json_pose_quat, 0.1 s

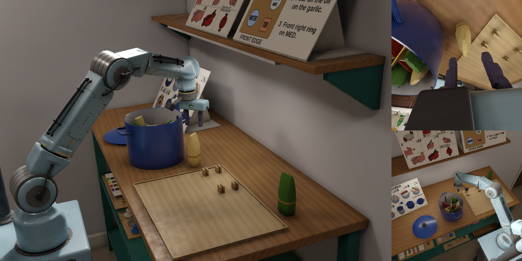R 615 215 173, 0 1 -100, 68 -74 -1, 42. Camera 129 -1221 706, 31 88 -35, 93 -35 -5
{"arm": {"position": [0.615, 0.215, 0.173], "rotation": [0.004, -0.932, -0.362, 0.000], "gripper": 0.042}}

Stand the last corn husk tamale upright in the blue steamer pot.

{"arm": {"position": [0.614, 0.214, 0.162]}}
